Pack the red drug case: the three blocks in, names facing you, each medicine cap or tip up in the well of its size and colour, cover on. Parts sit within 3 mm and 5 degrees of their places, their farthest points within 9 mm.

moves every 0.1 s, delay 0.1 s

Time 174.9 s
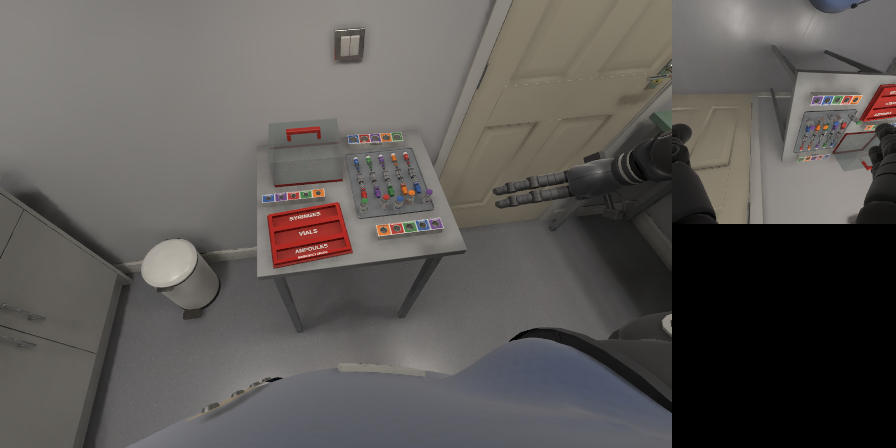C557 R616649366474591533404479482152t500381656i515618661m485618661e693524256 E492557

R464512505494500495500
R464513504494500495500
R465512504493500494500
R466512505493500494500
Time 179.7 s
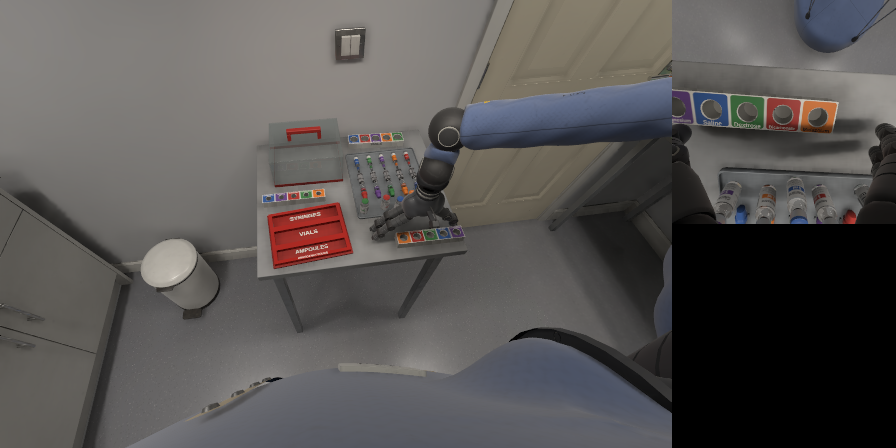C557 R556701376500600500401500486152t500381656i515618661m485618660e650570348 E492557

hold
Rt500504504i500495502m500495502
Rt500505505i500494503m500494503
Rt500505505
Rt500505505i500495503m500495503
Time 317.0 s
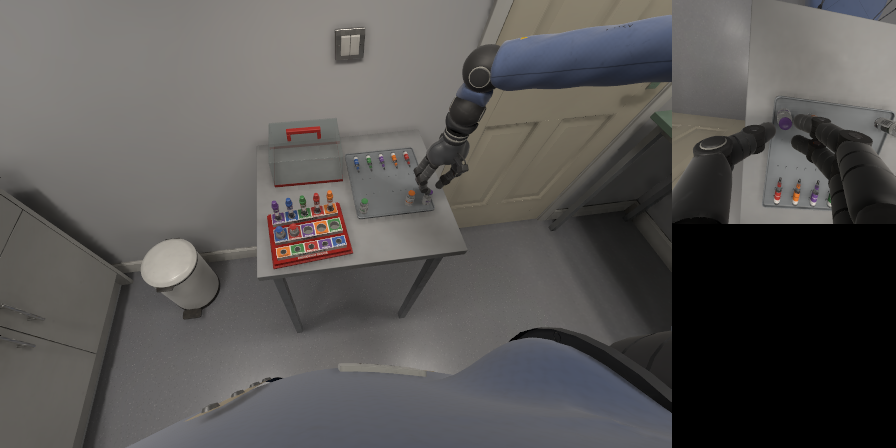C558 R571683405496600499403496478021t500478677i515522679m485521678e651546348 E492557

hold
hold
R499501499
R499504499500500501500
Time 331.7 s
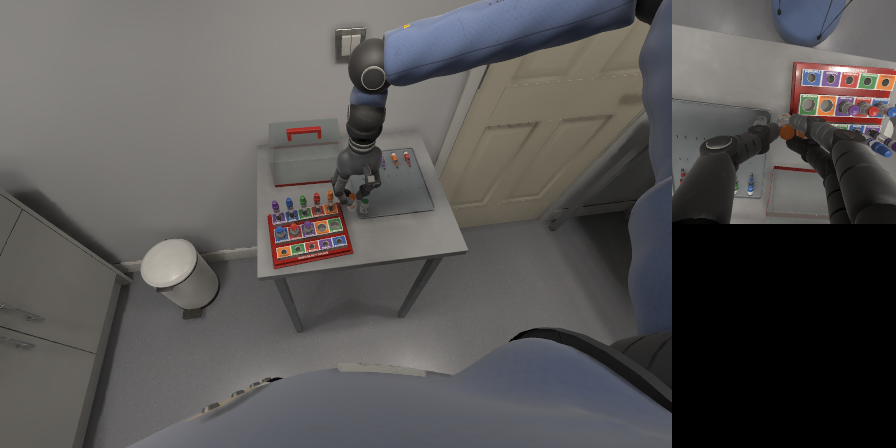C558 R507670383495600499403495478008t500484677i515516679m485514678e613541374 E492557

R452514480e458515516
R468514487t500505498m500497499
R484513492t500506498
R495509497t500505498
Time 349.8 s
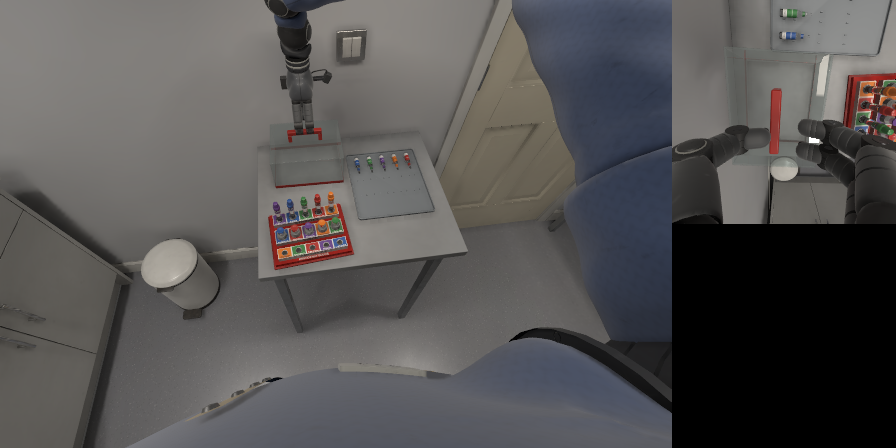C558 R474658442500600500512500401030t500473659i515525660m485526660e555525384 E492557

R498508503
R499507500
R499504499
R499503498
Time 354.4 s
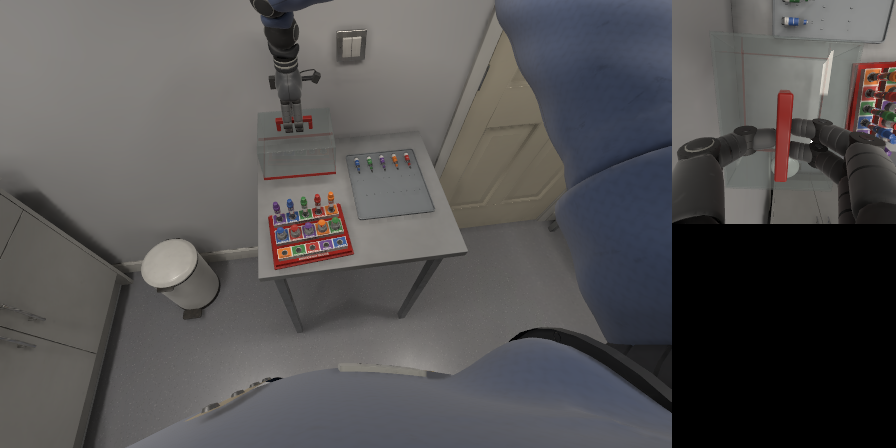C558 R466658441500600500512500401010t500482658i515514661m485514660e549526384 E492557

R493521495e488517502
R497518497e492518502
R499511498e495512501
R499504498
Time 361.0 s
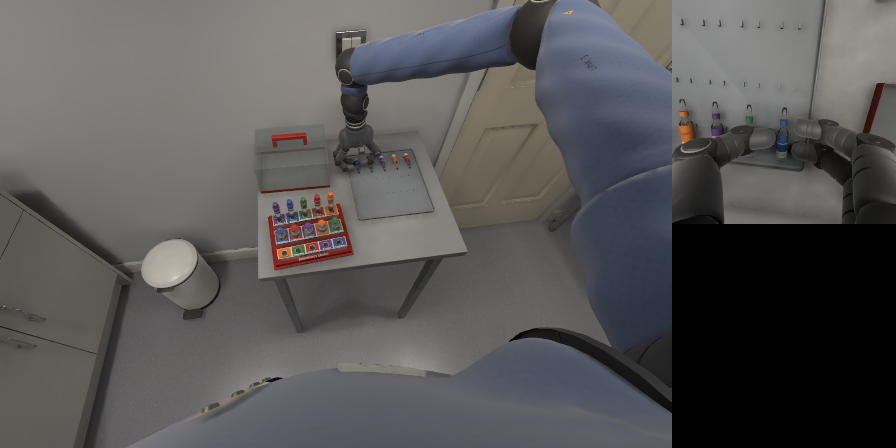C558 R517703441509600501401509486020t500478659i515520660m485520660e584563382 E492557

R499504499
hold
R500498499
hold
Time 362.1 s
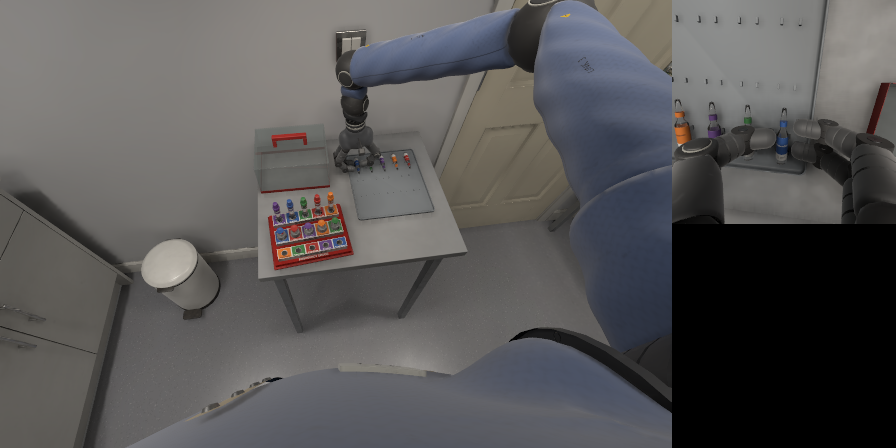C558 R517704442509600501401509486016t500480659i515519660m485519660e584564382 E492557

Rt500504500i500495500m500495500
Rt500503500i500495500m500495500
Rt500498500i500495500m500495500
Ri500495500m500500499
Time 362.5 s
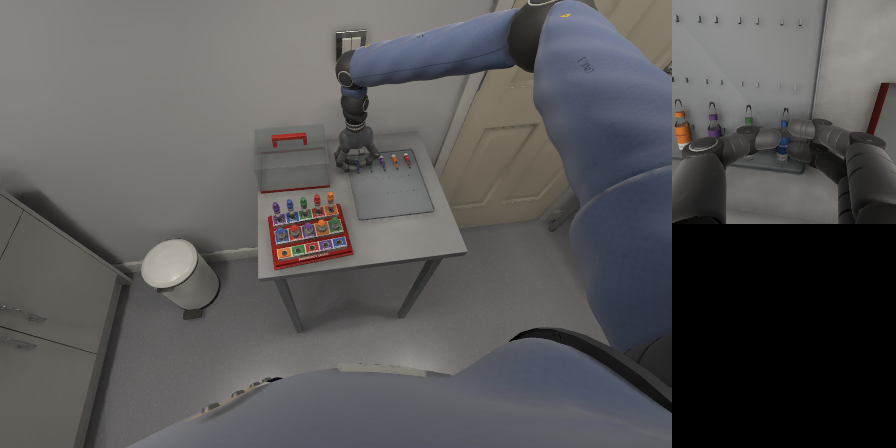C558 R517704442509600501401509486007t500484659i515514660m485514660e584564382 E492557

R499499498i500495500m500501499
Rt500501500i500501500m500499500
Rt500504498i500500499m500497499
Rm500496499
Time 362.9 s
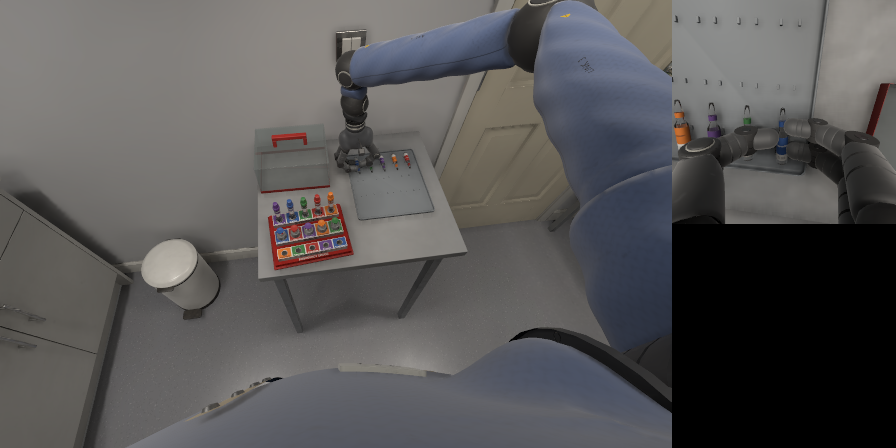C558 R517704441509600501401509486006t500483659i515510660m485513660e584564382 E492557

Ri500498499
hold
hold
R499495499
R499489497501500500500
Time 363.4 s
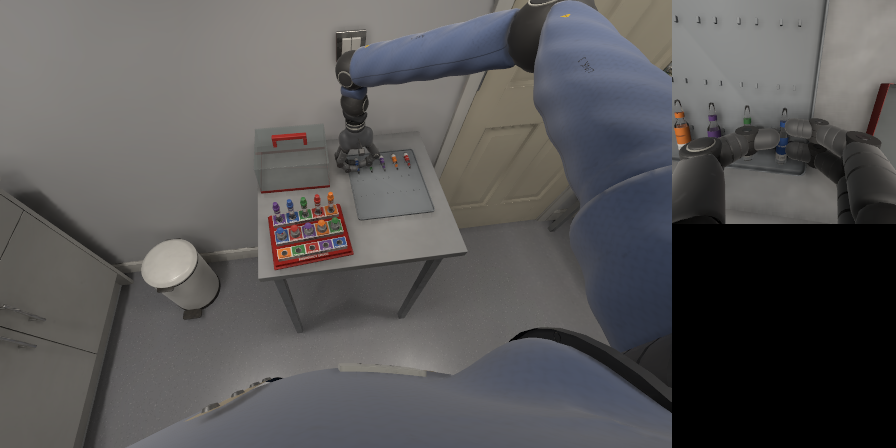C558 R517704441509600501401509486006t500483659i515510660m485513660e584564382 E492557

R497480487502502501500
R496474476504507502500
R496476468508515506500
R495482465511522511500
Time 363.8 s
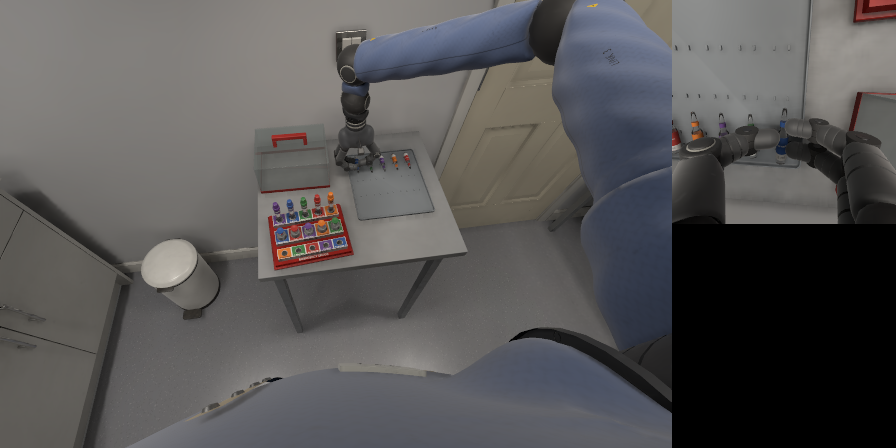C558 R516696435506600506400507493006t500483659i515510660m485513660e591560381 E492557

R496487467512527515500e558509478
R496490471512528517500e554513476
R496492473511528519500e554519472
R496493473510528520500e554524469
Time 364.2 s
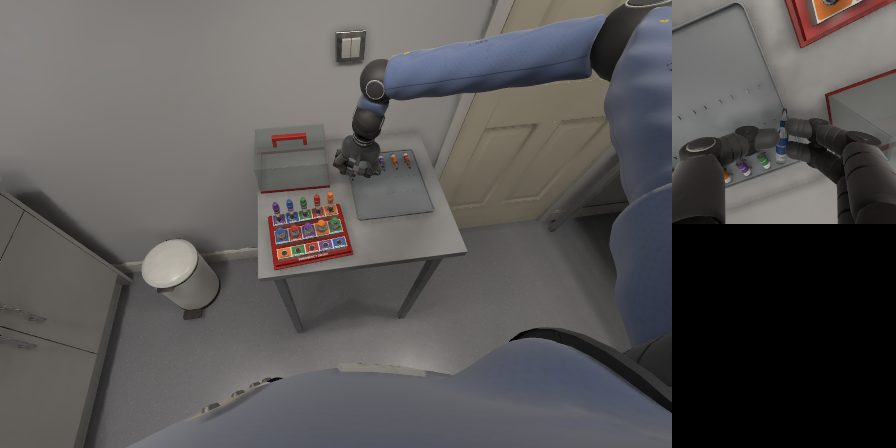C558 R513691423491597524406483530006t500483659i515510660m485513660e613562373 E492557

R495493473509527522500e551524467
R495494472508526523500
R496494472507525525500
R496495472506524526500
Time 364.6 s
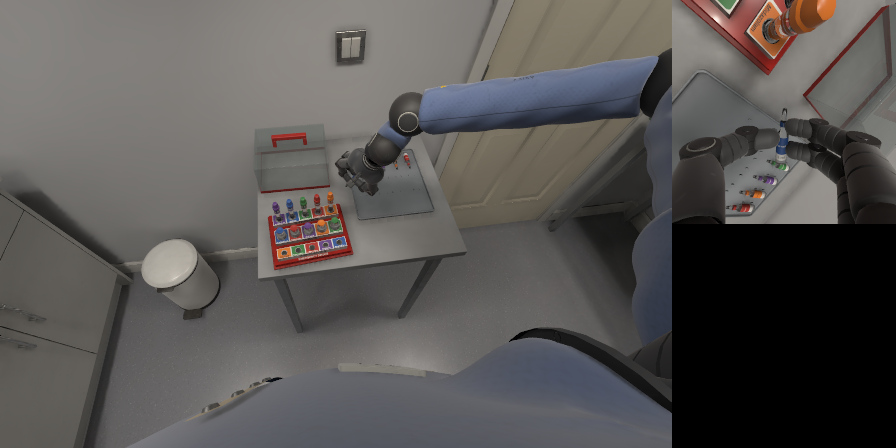C558 R511688412475587543435452559006t500483659i515510660m485513660e633572361 E492557

R496495474505522527500e543531455
R496495474504520528500e537530455
R496495475503519528500e534531455
R496495476503517528500e527533458
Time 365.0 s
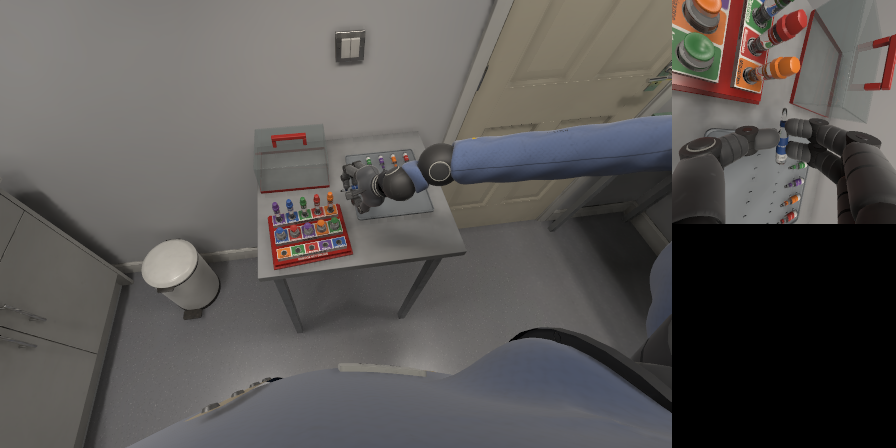C557 R509685402461572558479432570006t500483659i515510660m485513660e649584344 E492557

R496496477502516529500
R497497476502515530500
R497496476501514532500
R497497475501513533500e504538469
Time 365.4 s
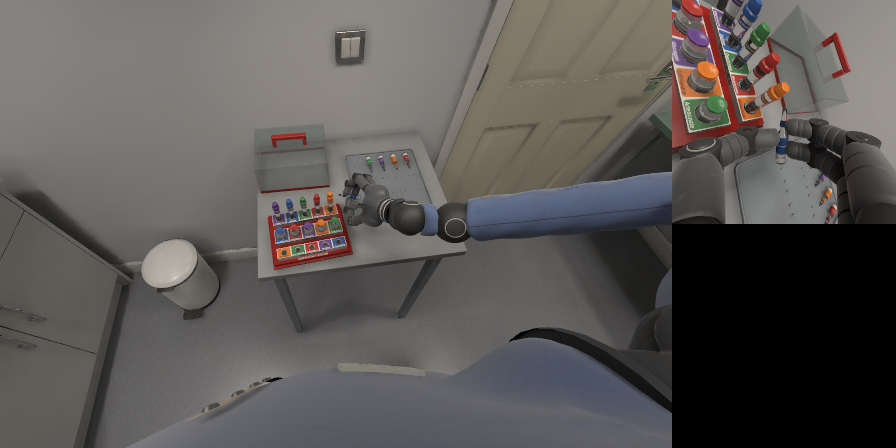C557 R508683394451555567519432570005t500483659i515510660m485513660e658598329 E492557

R496498474500511534500e499538472
R496498474500509535500e496538473
R496499473499508535500e494538474
R495499472498506535500e491537476
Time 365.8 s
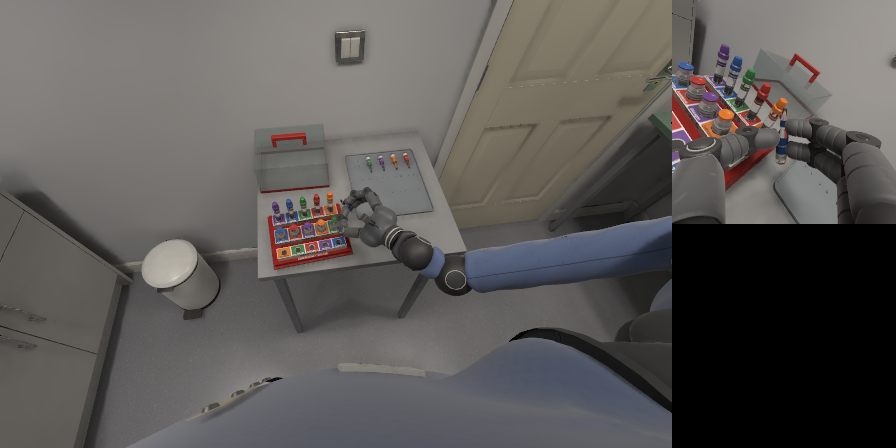C557 R506681382441528576563458565005t500483659i515510660m485513660e658613318 E492557

R494500469498504533500e489536477
R492500463498502530500e488534478
R491503464499501522500e488530481
R489508471501500512500e488525487
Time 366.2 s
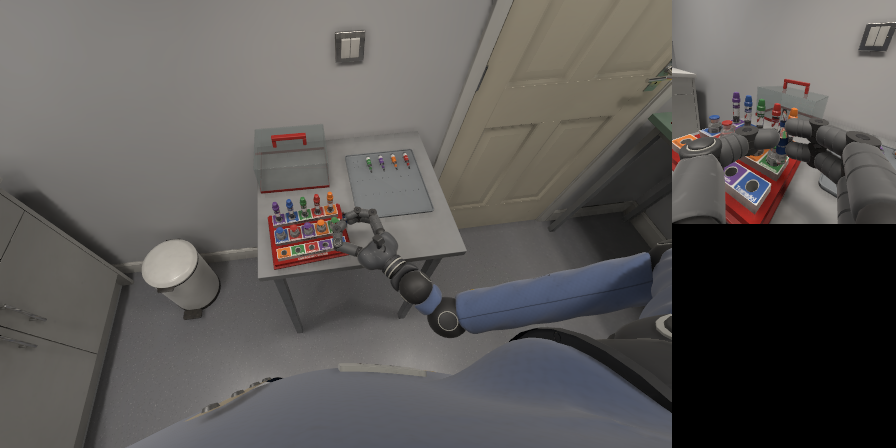C557 R504681369438505578578494563005t500483659i515510660m485513660e654627309 E492557

R490510482
R493508494
R496506500
R498505500
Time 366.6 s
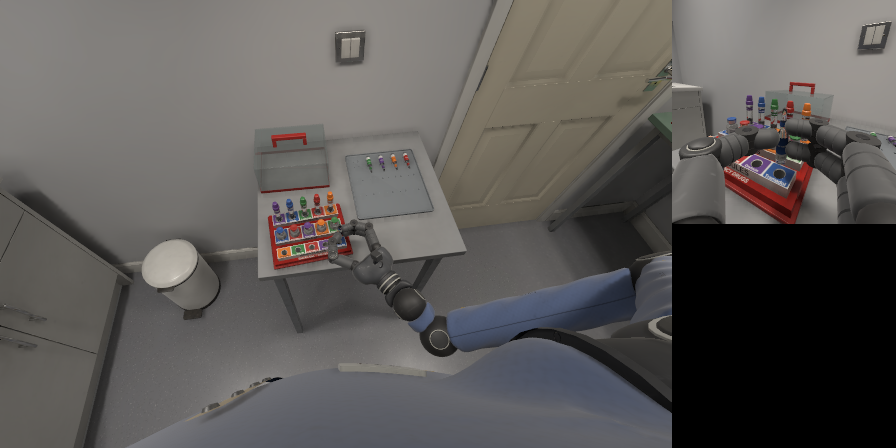C557 R501684364437500578578499563005t500483659i515510660m485513660e650635305 E492557

R499504498
R499503498t500503499m500496498
R499502499
R499501500
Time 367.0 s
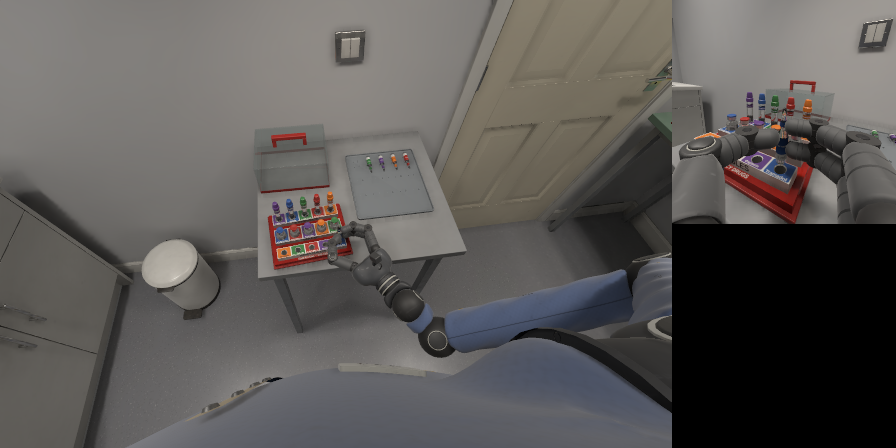C557 R501686364437500578578499563005t500483659i515510660m485513660e649636305 E492557

R499500499
hold
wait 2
R499500499
R499502499499500499500
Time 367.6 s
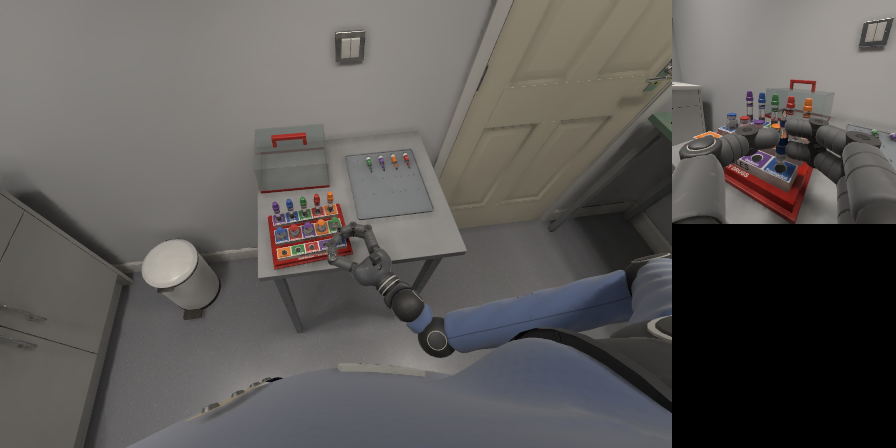C557 R501687364437500578578499563005t500483659i515510660m485513660e649636305 E492557

R499504499
R499504499
R499505499
R499505499
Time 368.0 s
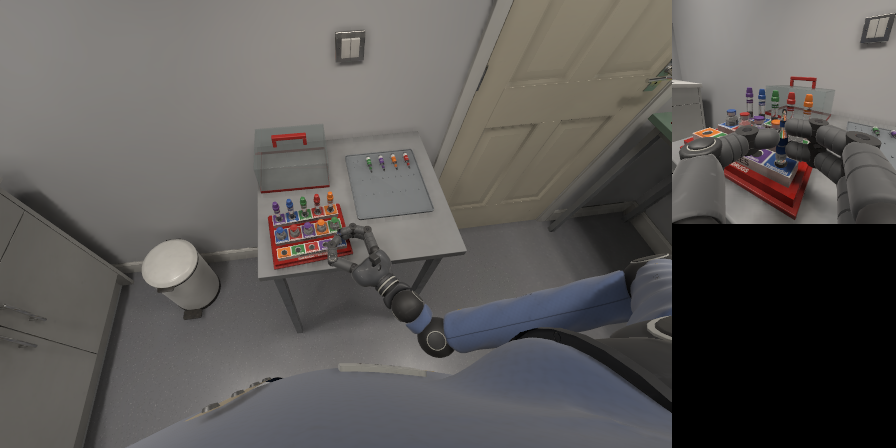C557 R501689364437501578578499563005t500483659i515510660m485513660e649637305 E492557

R499505499
R499505498
R499504498
R499504499e499500502
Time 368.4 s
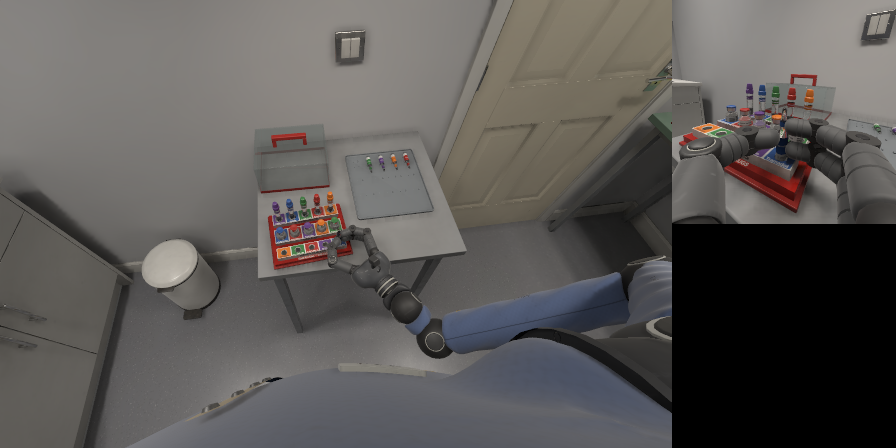C557 R501692364437501578578499563005t500483659i515510660m485513660e648638304 E492557

R500503499e499499503
hold
R499499499
hold
hold
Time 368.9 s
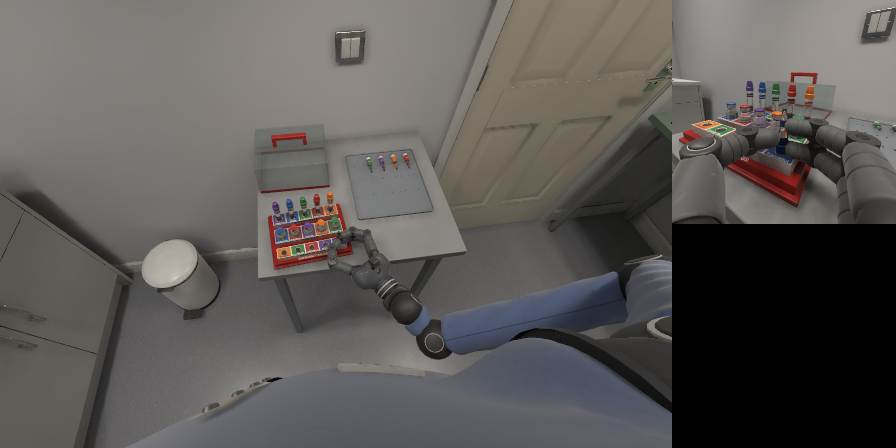C557 R501693364437501578578499563005t500483659i515510660m485513660e647638305 E492557

R499500499t500501500i500499500m500498499
Rt500501500i500499500m500499500
Rt500498500i500502500m500502500
Rt500497500i500503500m500503500
Rt500495500i500505500m500505500
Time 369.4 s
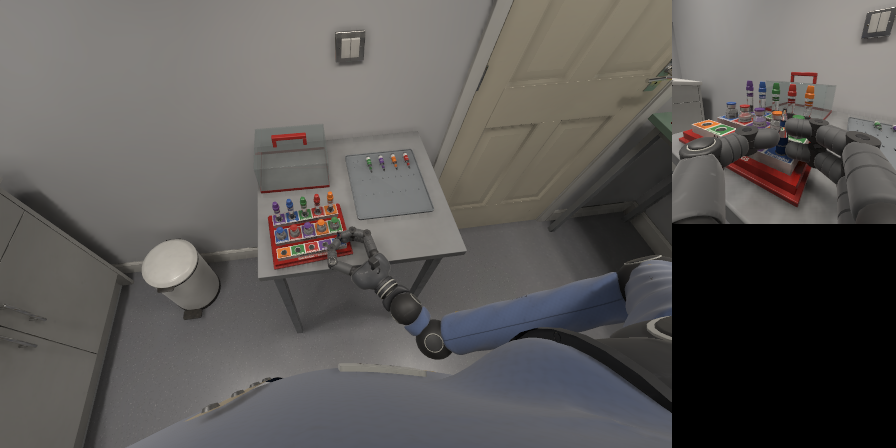C557 R501693364437501578578499563007t500482659i515511660m485513660e647638305 E492557

R500499499t500495500i500509500m500508500
R502498497t500497499m500507500
R506496494m500506500
R516492493501498498500m500502500
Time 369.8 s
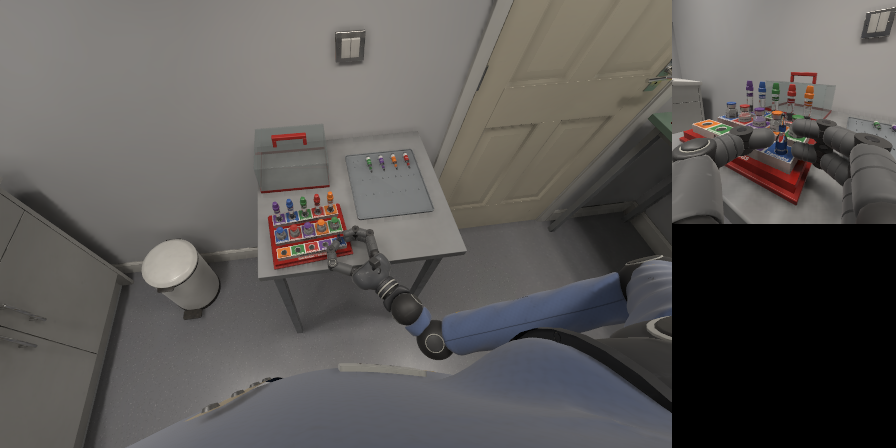C557 R502693363437501578578499563020t500477659i515519660m485521660e648638304 E492557

R524488498503495495500t500501500m500499500
R522489514506489489500e536457497
R515493529510482483500e537452496
R511495534512477479500e535451496
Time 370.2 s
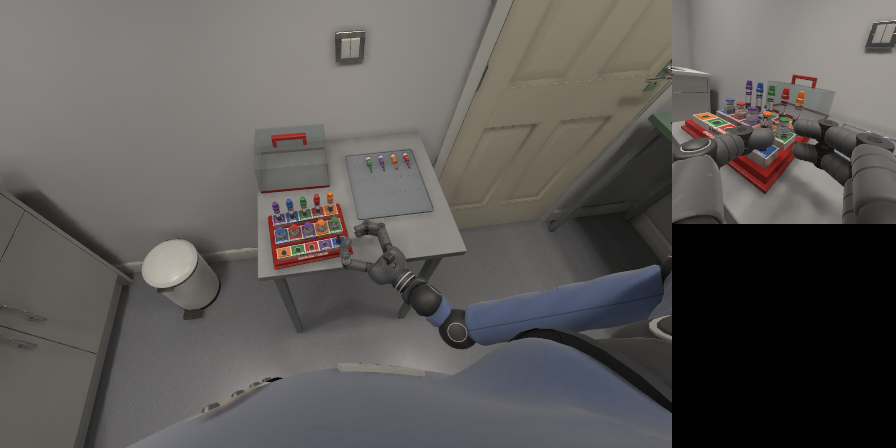C557 R510689366430504571570486570020t500478658i515520660m485521660e658628303 E492557

R509496532513476477500e528456498
R507496529513476477500e520461505
R506496526512477478500
R507497526512478479500
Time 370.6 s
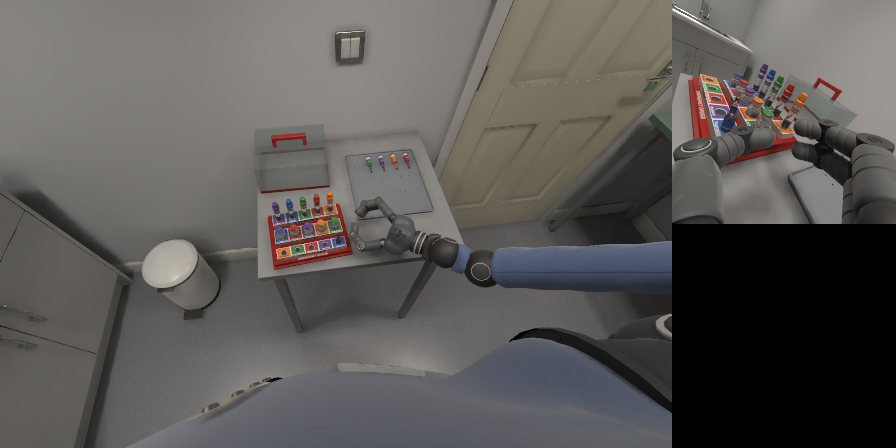C557 R513689379413517547535454582019t500478658i515520660m485521660e668611303 E492557

R506497526512479479500
R505497526512480478500
R504497525512479478500
R504498525512479478500
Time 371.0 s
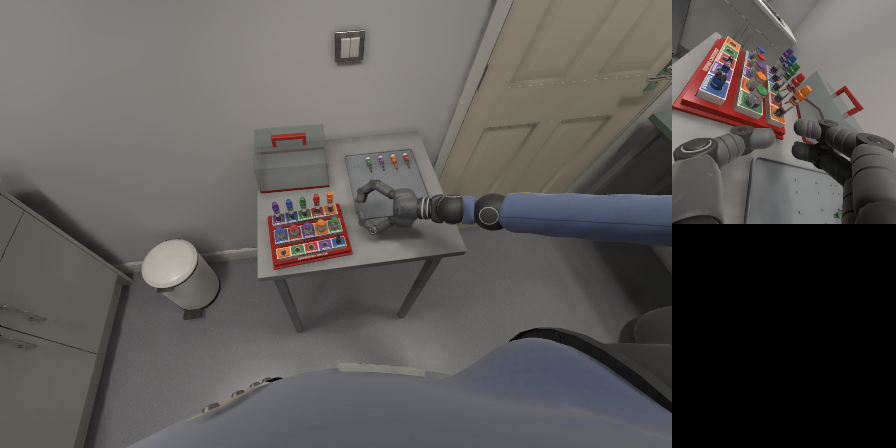C557 R515688388411535528500436577019t500478658i515520660m485520660e669598312 E492557

R504497526512480478500e485474538
R504497527512480478500e481473541
R503498527511479476500
R504498528511479475500
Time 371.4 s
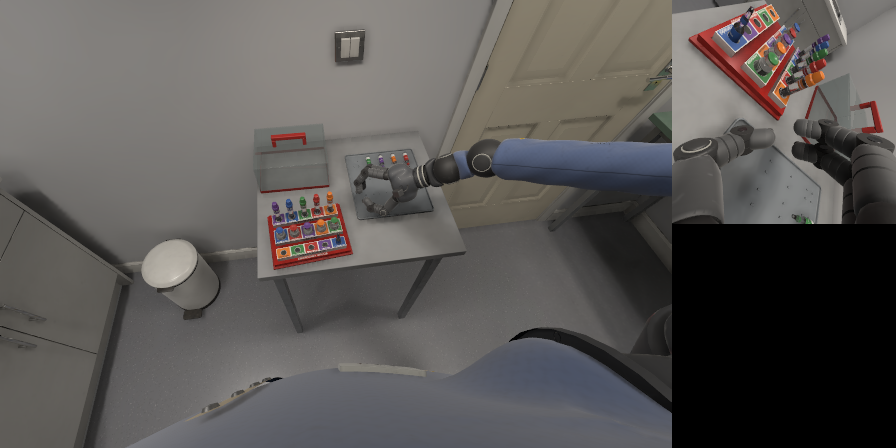C557 R518689400421560510454431556019t500478658i515520660m485520660e663587327 E492557

R503498529511479474500
R503499528510479474500
R502499528508481474500e452472552
R502499528508482474500e448469551
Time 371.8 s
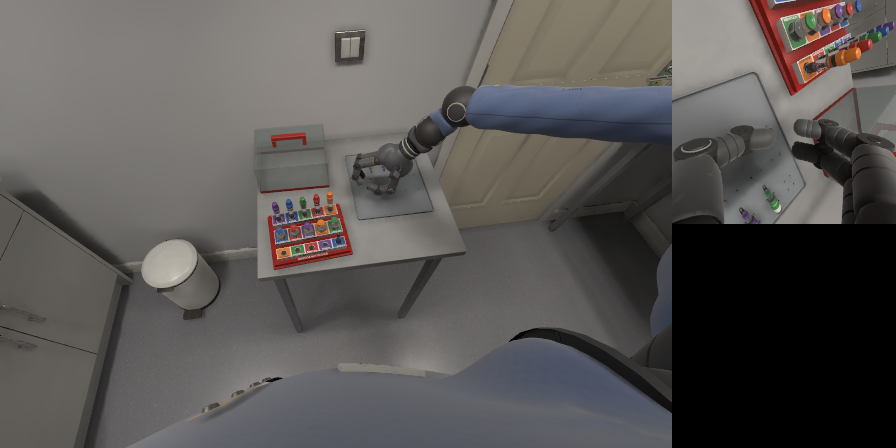C558 R521690411445583501420447527019t500478658i515520660m485520660e650577346 E492557

R502499528507483473500
R502501528505483473500
R502501529504485473500
R502502530504487473500
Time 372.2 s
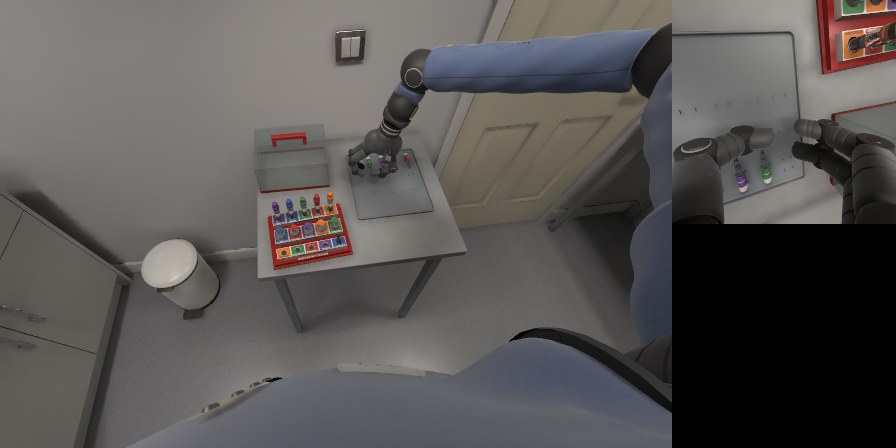C558 R523690423478597499403478501019t500478658i515520660m485520660e628565365 E492557

R504504534503489476500
R505508538501492480500e429494528
R505512534501496487500e447503518
R503515525e466508510
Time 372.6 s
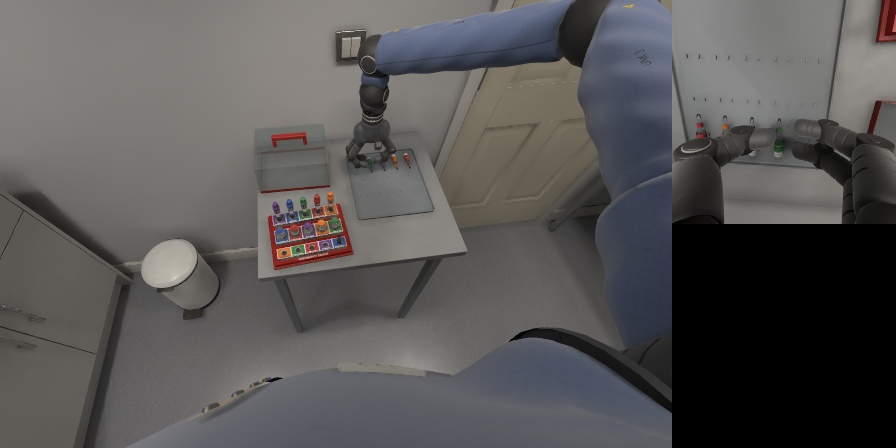C558 R527694438507600500401507487019t500478658i515520660m485520660e601560378 E492557

R503514512e482511505
R501508503
R499505499
R498501499
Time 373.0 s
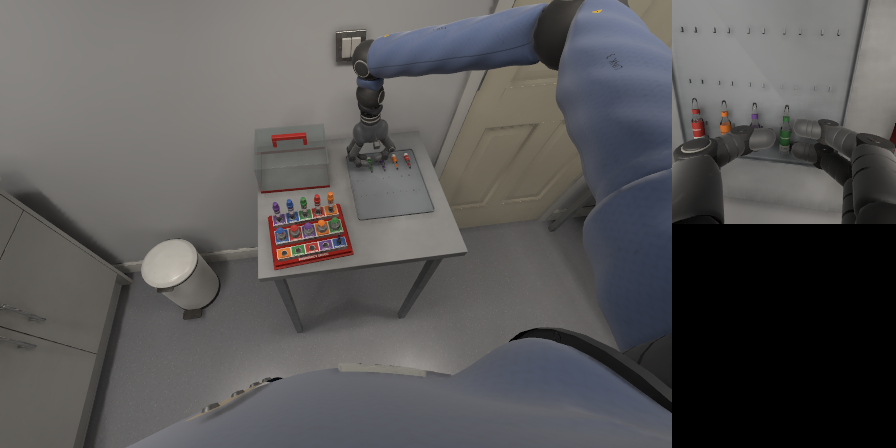C558 R528699443510599501401510487019t500478658i515520660m485520660e593562380 E492557

hold
R498499499
hold
hold
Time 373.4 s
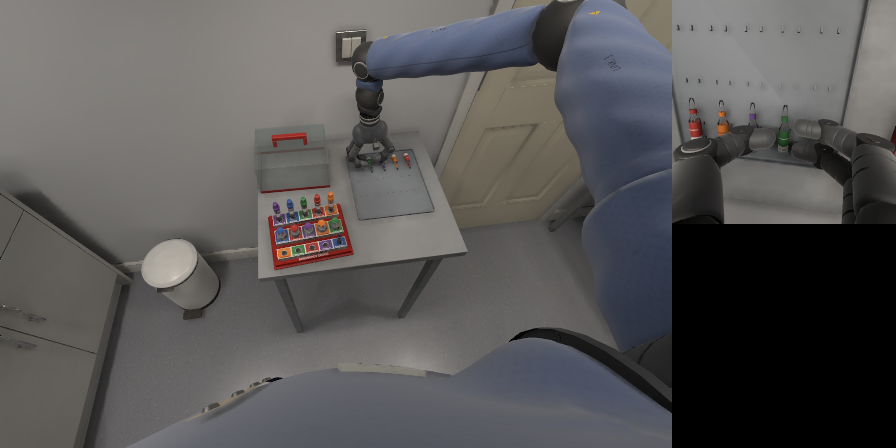C558 R528700443510599501401510487019t500478658i515520660m485520660e593562380 E492557

hold
R499500499500499499500
R498502498500499498500
R498504498
R499504499
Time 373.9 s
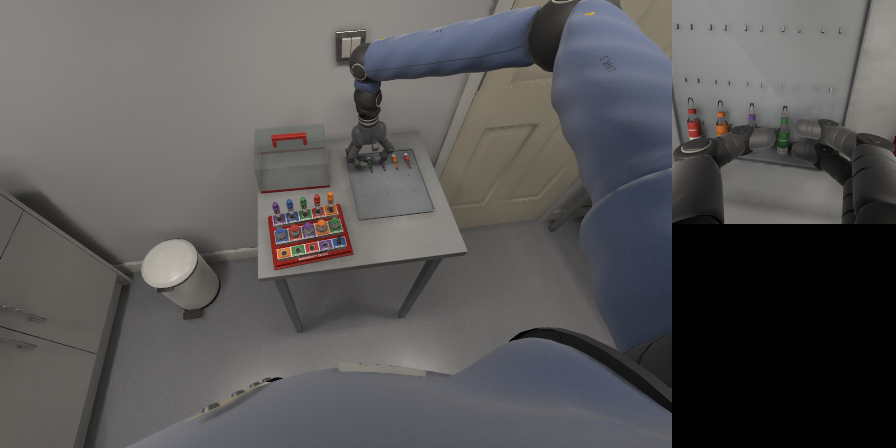C558 R527701443512599501402512486019t500478658i515520660m485520660e591563381 E492557

R500504499
R500504498
R500505498
R500504499
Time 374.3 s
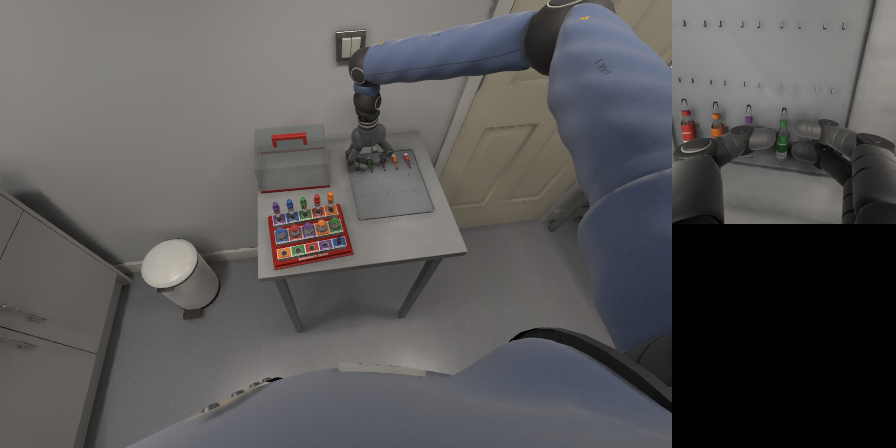C558 R528703443512599501402512486019t500478658i515520660m485520660e590564381 E492557

R499502499
hold
Rt500503500i500497500m500497500
Rt500505500i500495500m500495500
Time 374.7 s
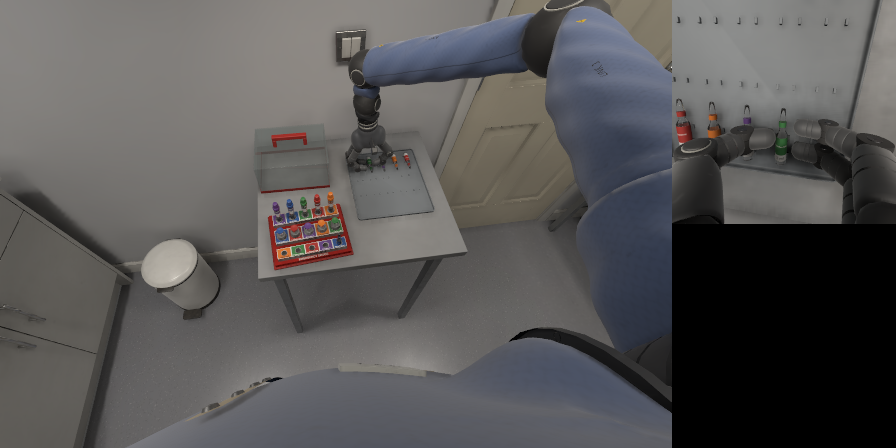C558 R527704443512599501402512486019t500478658i515520660m485520660e590565381 E492557

Ri500495500
Rt500504500i500495500m500495500
Rt500503500i500495500m500495500
Rt500498500i500495500m500495500
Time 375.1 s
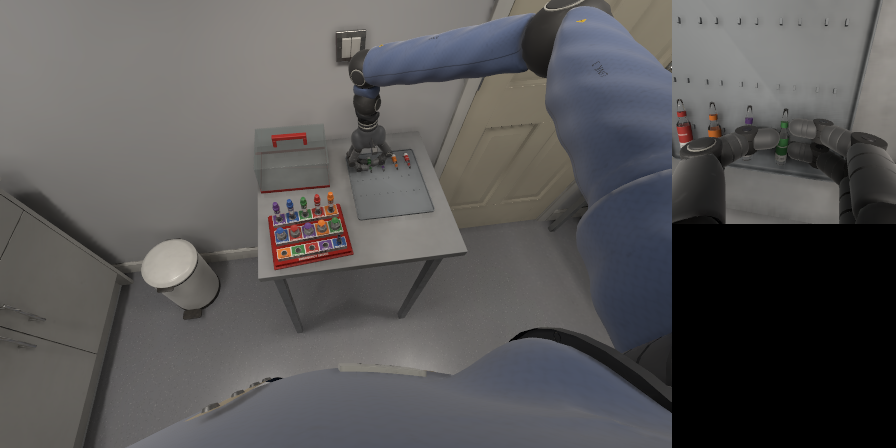C558 R528704443512599502402512486008t500483659i515514660m485515660e590565381 E492557

Ri500495500m500500501
Ri500495500m500501500
Rt500502499i500500499m500499499
Rt500505498i500500499m500497498
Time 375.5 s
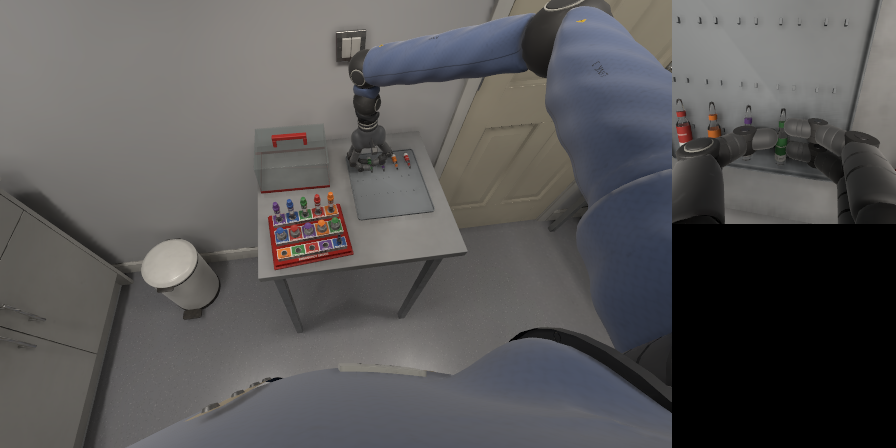C558 R528704443512599502402512486007t500481659i515509660m485514660e590565381 E492557

hold
Rm500497499
Rt500503499i500498499
hold
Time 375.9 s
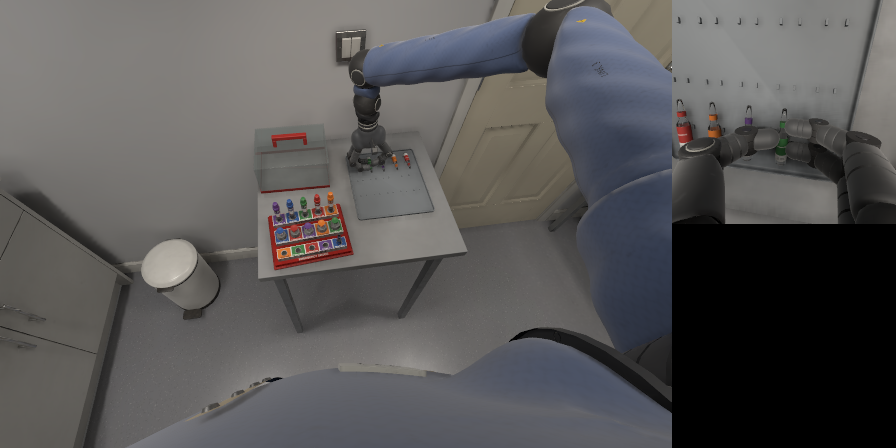C558 R528704443512599502402512486006t500483658i515510660m485513660e590565381 E492557

hold
R500495499
R499488498
R498471496501501500500
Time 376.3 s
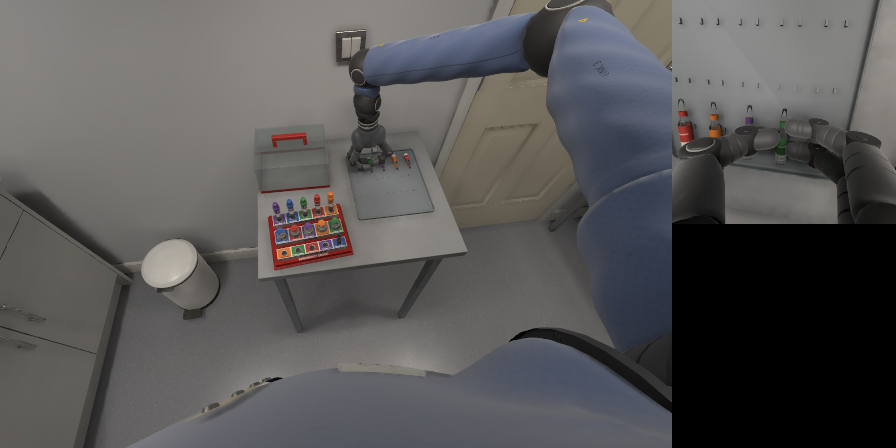C558 R528703443512599502402512486006t500483659i515510660m485513660e590565380 E492557

R495457491503504501500
R489453482507511505500e531478492
R485460473510518509500e541486487
R484468470512523512500e546496483
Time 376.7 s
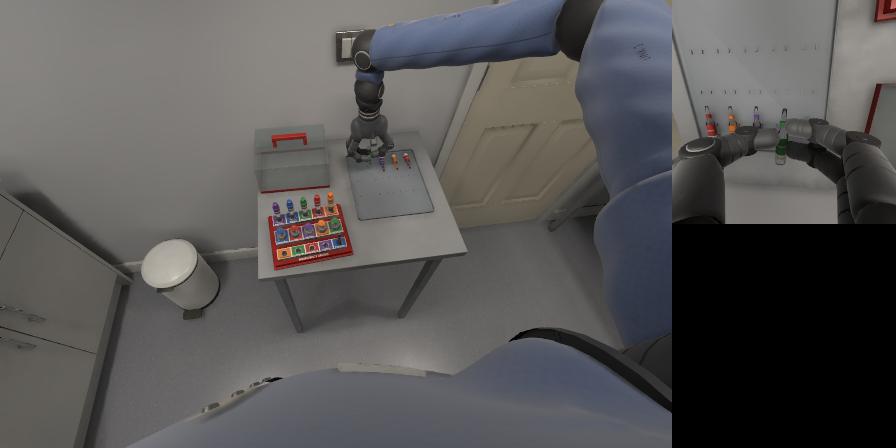C558 R525688438508599508400508498006t500483659i515510660m485513660e599558379 E492557

R484477470513526514500e547507480
R484483471512527517500e545512478
R483485472511527519500
R483487470510526521500
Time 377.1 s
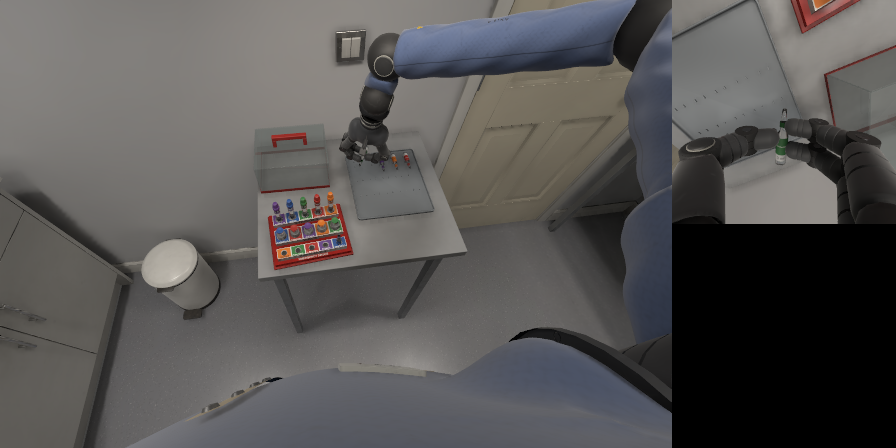C558 R518678427493596526407484534006t500483659i515510660m485513660e618557371 E492557

R483488469509526522500
R483489469508525523500
R482492469508524524500e534526473
R482494468507522526500e533529469
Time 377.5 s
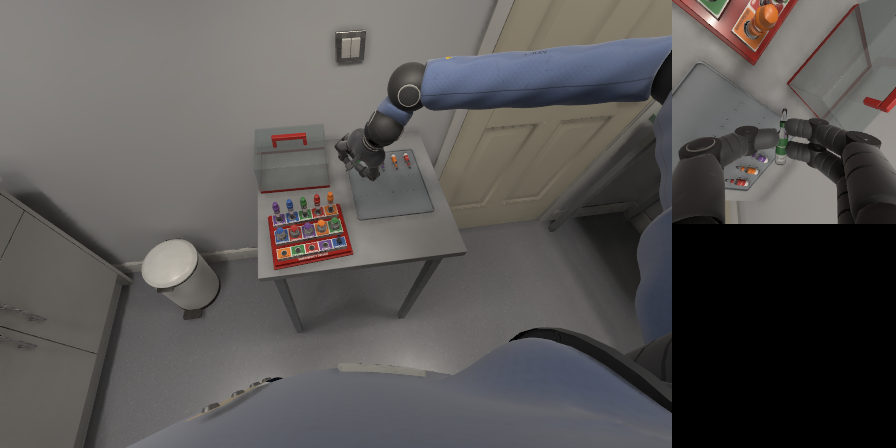C558 R511673417478588542432456558006t500483659i515510660m485513660e633566362 E492557

R481495468505521527500
R483495470504519527500
R484496473503517525500
R485497475503514524500e523536466
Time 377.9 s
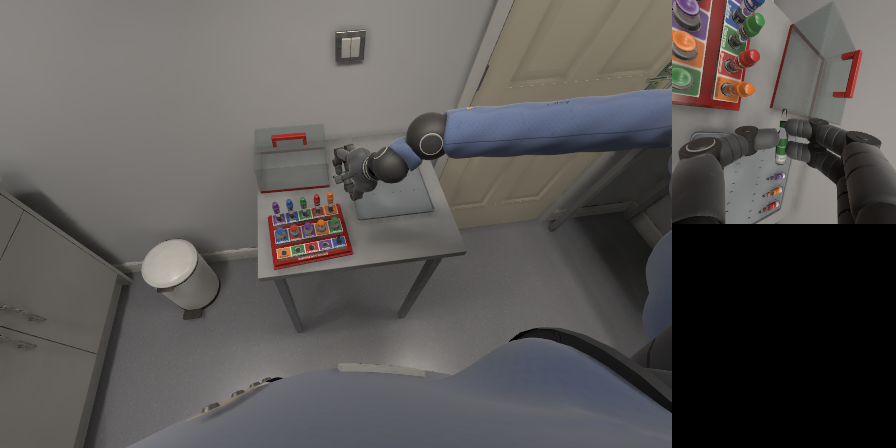C557 R504671404464574557473433569006t500483659i515510660m485513660e645578350 E492557

R486498477502512523500e519535468
R488499478502511523500e514537469
R487500478502510523500e509541471
R487500478502510524500e503544473
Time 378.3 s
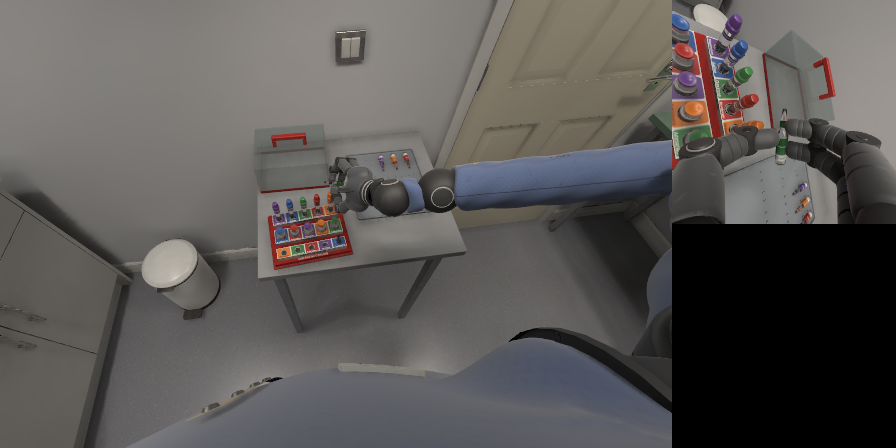C557 R498669395454559566511430570006t500483659i515510660m485513660e651593339 E492557

R486501478501510525500
R485502476501509527500
R484504473500509529500
R484505472500508532500e486552472
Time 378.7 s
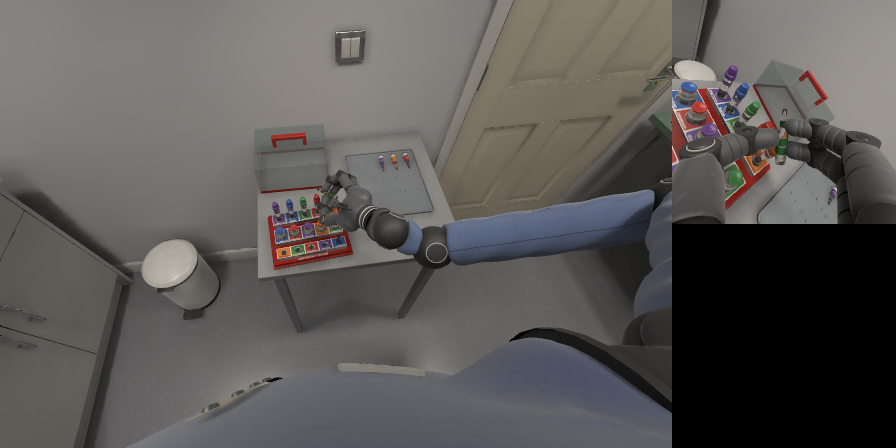C557 R491670384445540573548443567006t500483659i515510660m485513660e650611330 E492557

R482507470499507534500e482551472
R481510469499506534500e480549472
R480512466498504533500e477548472
R477516463499502528500e474546473
